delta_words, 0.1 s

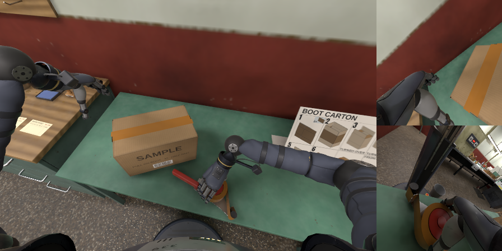R 110 660 184, 0 100 0, -64 0 -77, 96, tips 15 -20 120, 21 111 122, 4 103 125, -12 103 122, -28 102 104. L -314 360 378, 0 100 0, -24 0 -97, 96, tips 15 12 123, 21 -105 124, 4 -106 125, -13 -107 122, -28 -105 102. Base. Head 0 52. Camera 1462, 0 79 62, 100 0 0

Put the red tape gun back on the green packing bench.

R right 1 down 1 away 1 close 3t500529506i499483506m500495501r500498500l500499501 L right 0t500499500i500500500m500500500r500500500l500500500 B500500500 E500499
